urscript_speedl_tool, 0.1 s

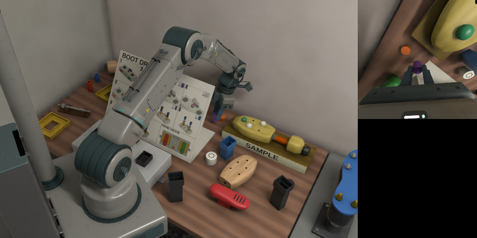R 158 993 1098, -20 98 -5, 22 0 -98, 25. Base. Camera 1059, 0 68 73, 100 -1 0

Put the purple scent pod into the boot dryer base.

speedl(in_tool([0.056, 0.098, -0.200, 0.00, 0.00, 0.00]), a=5)
rq_move(204)
set_base([0.000, 0.000, 0.00])
